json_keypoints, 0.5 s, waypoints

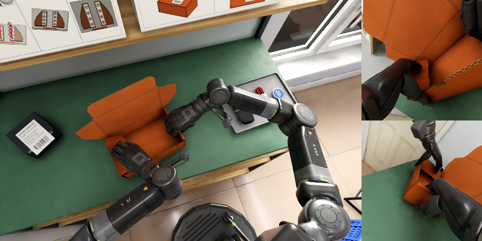R 520 -111 883, 4 26 -96, 15 95 27, 11, tips 14 34 124, 21 61 126, 4 59 125, -13 61 122, -28 74 109. L 534 81 908, 28 30 -91, -95 -3 -30, 96, tips 14 12 123, 21 -103 125, 3 -103 125, -12 -103 122, -28 -103 103. Base. Camera 308 65 1652, 29 -26 -92, -61 -79 3
{"right": {"points": [514.8, -142.0, 998.7, 517.7, -125.4, 878.9, 522.4, -95.8, 887.1], "thumb": [14.1, 34.1, 124.0], "index": [21.2, 60.7, 125.8], "middle": [3.9, 59.5, 125.4], "ring": [-12.8, 60.9, 122.0], "little": [-27.6, 74.3, 108.8]}, "left": {"points": [499.8, 45.1, 1017.9, 478.4, 79.0, 890.8, 588.9, 82.2, 926.0], "thumb": [14.2, 11.6, 123.2], "index": [20.9, -103.3, 124.7], "middle": [2.6, -102.8, 124.8], "ring": [-12.2, -103.1, 121.6], "little": [-28.1, -102.6, 103.3]}, "base": [0.0, 0.0, 0.000]}

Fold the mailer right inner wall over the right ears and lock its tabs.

{"right": {"points": [519.3, -117.5, 1037.2, 518.7, -126.7, 916.2, 524.2, -91.0, 918.8], "thumb": [14.0, 31.0, 124.1], "index": [21.5, 63.8, 126.1], "middle": [3.9, 59.3, 125.0], "ring": [-12.8, 60.8, 121.9], "little": [-27.8, 70.0, 108.8]}, "left": {"points": [504.9, 50.4, 1006.2, 482.2, 82.7, 881.5, 582.7, 87.5, 907.9], "thumb": [15.4, 8.0, 124.4], "index": [21.2, -103.1, 125.4], "middle": [4.6, -93.6, 126.9], "ring": [-12.6, -98.5, 122.6], "little": [-28.0, -102.5, 102.8]}}
